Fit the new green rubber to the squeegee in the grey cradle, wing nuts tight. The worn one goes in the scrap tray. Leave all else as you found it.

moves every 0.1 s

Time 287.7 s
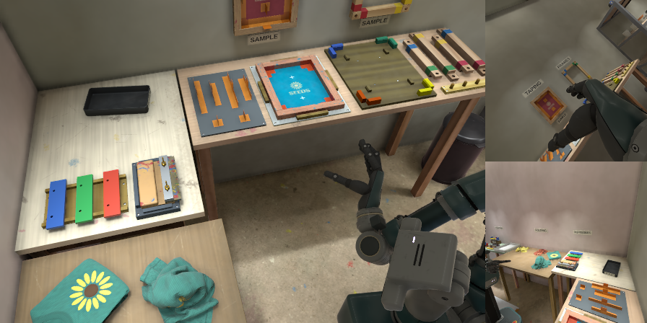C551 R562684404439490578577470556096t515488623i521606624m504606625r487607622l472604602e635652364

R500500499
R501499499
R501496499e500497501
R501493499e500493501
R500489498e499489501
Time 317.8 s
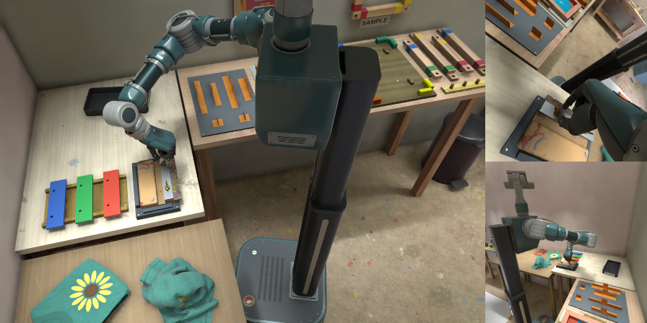C551 R435729447486599497597514522005t514532624i515562626m507543574r490540566l479539559e458658505

R500497498500559499500
R501498498500560500500
R500498498500560500500e525503529
R500499498500559500500
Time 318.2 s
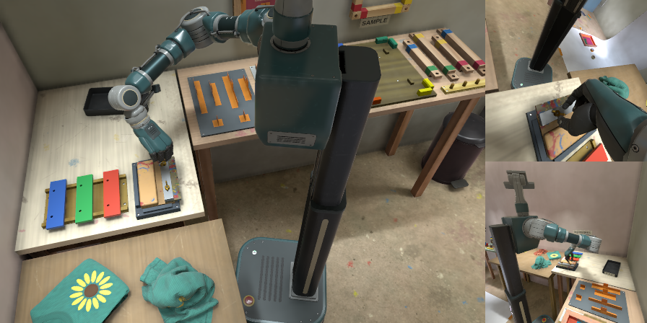C551 R435728447490599510575514435007t515531624i515562626m507543574r490540566l479539559e467660515

R500499498500559500500
R500500499500559500500
R500500499499559500500
R500500498499558500500
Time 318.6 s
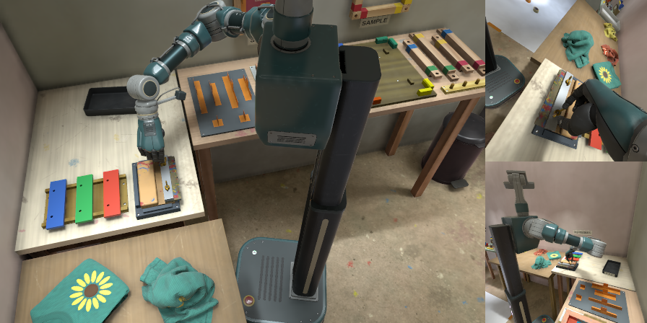C551 R435728448499599514513514402007t515531624i515562626m507543574r490540566l479539559e479661525

R500499498499557500500e533519513
R500499498500556500500e538538503
R501500500500557500500e537544495
R500501500501558500500
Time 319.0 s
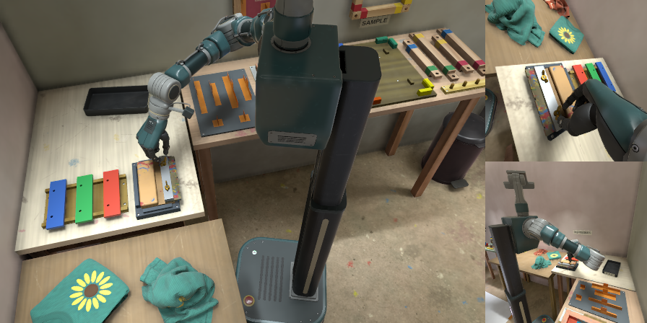C551 R435728447510599510432514428007t515531624i515562626m507543574r490540566l479539559e492673527

R500502500501559500500
R499506500500552500500
R500515499500539500500
R501519499501516500500
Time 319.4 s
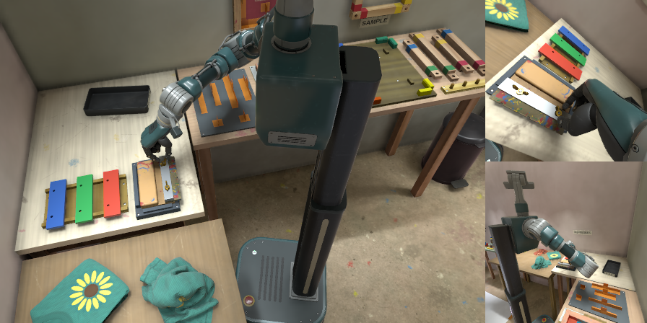C551 R434731447514599502403514480007t515531624i515562626m507543574r490540566l479539559e497684521

R501514498501488500500
R501505499501464501500
R501500499501450501500
R502499498500444501500
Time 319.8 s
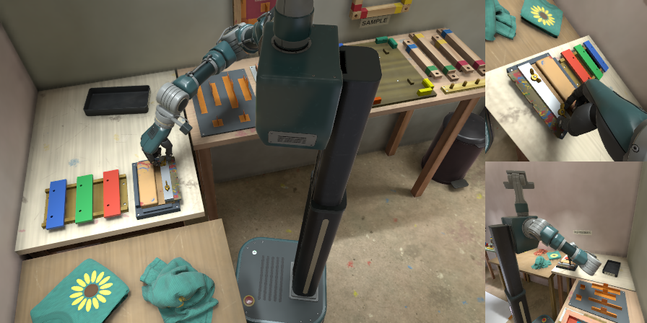C551 R435734448511599509423515438007t515531624i515563626m507543574r490540566l479539559e496679524

R502499497500443500500
R502499497499444500500i500499500e470467504
R502499497499444500500e465467499
R501499499500444501500
